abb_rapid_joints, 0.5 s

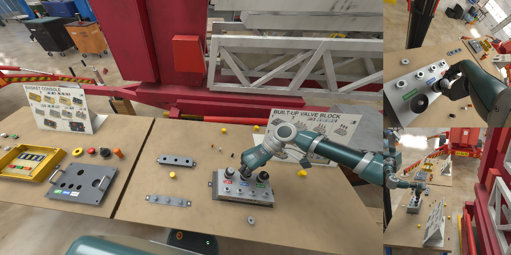R joints 81 62 -103 103 121 -70 -94, 396 -190 146, -3 0 -100, -55 83 1, 19, tips 14 30 124, 23 64 125, 6 63 125, -10 40 61, -21 40 55. Torso joints 830. Base. Camera 131 9 698, 64 13 -76, 19 -98 0
MoveAbsJ [81.0,62.1,-102.5,103.2,120.6,-70.3,-93.6], vmax, fine, tool0;
g_MoveTo 19.0;
Set_thumb [13.6,29.6,124.3];
Set_index [23.4,64.3,125.0];
Set_middle [6.4,63.0,124.8];
Set_ring [-9.5,40.0,60.6];
Set_little [-20.9,39.7,54.8];
Set_torso [829.9];
Set_base [0.0,0.0,0.0];

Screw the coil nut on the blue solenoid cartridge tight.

MoveAbsJ [79.4,77.6,-105.0,119.9,99.9,-36.7,-38.5], vmax, fine, tool0;
g_MoveTo 4.1;
Set_thumb [16.7,45.0,119.5];
Set_index [22.4,57.9,123.3];
Set_middle [5.6,57.2,122.7];
Set_ring [-9.5,41.0,56.7];
Set_little [-21.1,40.5,52.0];
Set_base [0.0,0.1,0.0];
